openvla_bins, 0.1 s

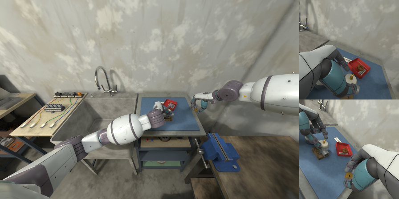R 334 70 707, -1 78 62, -41 -57 71, 17, tips 22 40 153, 34 76 154, 9 79 154. L 133 80 756, 66 28 70, 50 54 -68, 28, tips 23 -25 153, 22 -92 155, 9 -55 82. Camera 655, 0 -78 -62

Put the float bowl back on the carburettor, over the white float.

128 128 128 128 128 128 4 128 128 128 128 128 128 128 128 128 117 126 121 128 127 125 90 128 130 128 129 126 128 128 128 130
